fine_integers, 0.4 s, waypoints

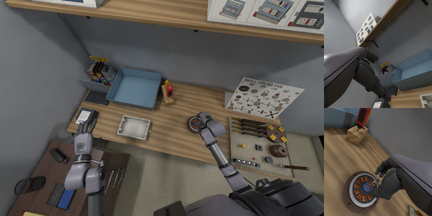R 361 -366 120, 1 -1 -100, 97 -26 2, 44, tips 15 17 124, 23 76 125, 5 76 125, -11 41 66, -27 38 59. L 448 280 328, 70 -12 -71, -70 12 -71, 96, tips 15 12 123, 26 -105 124, 5 -106 125, -16 -106 122, -40 -102 103. Base. Head -18 66. Camera 217 -18 915, 39 -13 -91, -31 -95 0
36086,-36633,12032,24769,19080,84,4409,1481,1718,12435,2311,7610,12537,500,7644,12528,-1135,4054,6585,-2707,3771,5926,44825,28018,32807,-16207,19310,-8021,9600,1503,1200,12308,2592,-10546,12442,500,-10623,12529,-1612,-10634,12168,-3973,-10204,10317,0,0,0,-3138,11522

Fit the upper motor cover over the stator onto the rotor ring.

33227,-41977,14895,25471,17078,126,4381,1435,1650,12435,2317,7613,12535,500,7708,12524,-1152,4052,6595,-2754,3847,5818,44818,28011,32835,-16332,19347,-7924,9600,1500,1194,12310,2592,-10540,12445,500,-10616,12531,-1612,-10633,12168,-3972,-10201,10319,-13,-5,-2,-3116,11520
